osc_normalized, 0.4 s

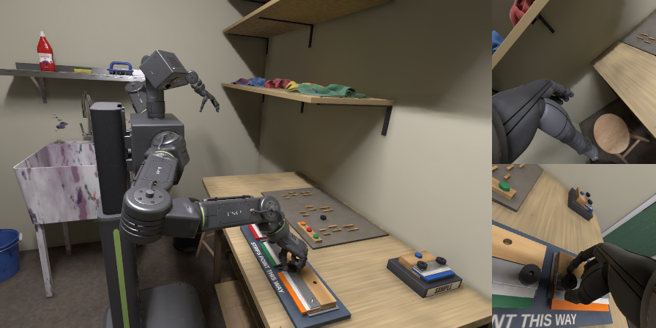R 356 -514 59, 0 0 -100, 87 -50 0, 15, tips 5 20 105, 21 58 106, 6 37 59, -9 35 52, -18 34 47. L 378 448 373, 0 0 -100, -100 0 0, 81, tips 13 10 103, 18 -89 104, 3 -90 105, -11 -90 102, -24 -88 86. Base. Camera -37 -1017 559, 39 87 -31, 92 -39 6

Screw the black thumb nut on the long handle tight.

[0.000, 0.000, 0.000, 0.000, 0.000, 0.000, 1.00, 0.050, 0.092, -0.010, -0.033, -0.097, -0.024, 0.000, 0.000, 0.000, 0.000, 0.000, 0.000, 0.000, 0.000, 0.000, 0.000, 0.000, 0.000, 0.000, 0.000, 0.000, -1.00, 0.000, 0.000, 0.000, 0.000, 0.000, 0.000, 0.000, 0.000, 0.000, 0.000, 0.000, 0.000, 0.000, 0.000, 0.000, 0.000, 0.000, 0.000]
